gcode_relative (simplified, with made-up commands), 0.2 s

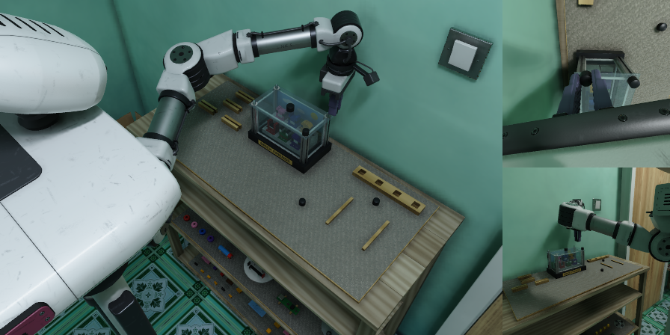R 813 -42 193, 0 0 -100, -97 -26 0, 17. Base. Camera 65 -507 946, 45 48 -75, 70 -72 -4

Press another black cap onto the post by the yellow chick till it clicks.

G91 G1 X6.6 Y18.1 Z-6.1 A0.0 B0.0 C0.0 S0.0
